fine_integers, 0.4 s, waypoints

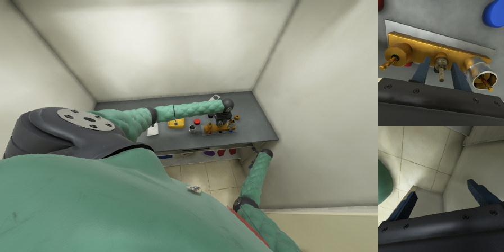R 732 -232 577, 0 0 -100, 95 -30 0, 110. L 727 156 873, 0 0 -100, 67 -74 0, 45. Base. Head 34 55. Camera 123 43 1677, 46 32 -83, 56 -83 0
73166,-23245,57699,25319,18547,-7,11000,72727,15575,87339,29306,11242,-70,4508,0,0,0,5912,9673

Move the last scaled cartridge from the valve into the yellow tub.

73186,-23257,57689,25318,18545,-6,11000,72704,15541,87845,29307,11239,-70,125,-3,4,-1,5905,9670
